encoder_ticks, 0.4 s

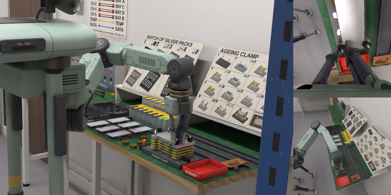R joints -45 113 77 124 64 87 -159, 568 -144 898, 0 0 -100, 98 -22 0, 16. Torso joints 582. Base. Camera -547 -1298 1424, 63 74 -23, 77 -64 4
1537,3334,2928,3464,2777,3036,243,16,582,0,0,2048

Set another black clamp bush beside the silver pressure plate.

1537,3333,2928,3464,2777,3036,243,31,582,0,0,2048
